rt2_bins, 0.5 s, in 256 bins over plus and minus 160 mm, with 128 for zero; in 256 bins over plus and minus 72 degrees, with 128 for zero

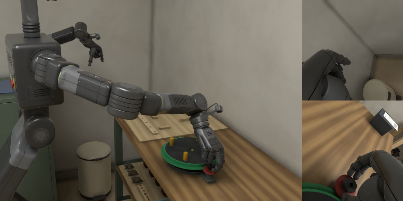R 468 -571 68, -1 0 -100, 1 -100 0, 34, tips 14 22 124, 24 71 125, 6 71 125, -10 40 63, -21 39 58. L 398 435 222, 0 0 -100, -84 -54 0, 72, tips 15 12 123, 16 -106 124, 6 -44 74, -10 -40 66, -21 -39 59. Base. Camera -197 -1320 668, 45 82 -35, 88 -48 3

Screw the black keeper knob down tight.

0 127 128 128 128 128 223 190 129 133 128 128 122 128 128 122 128 128 128 130 127 128 129 127 128 128 128 128 128 63 128 128 128 128 128 128 128 128 128 128 128 128 128 128 128 128 128 128
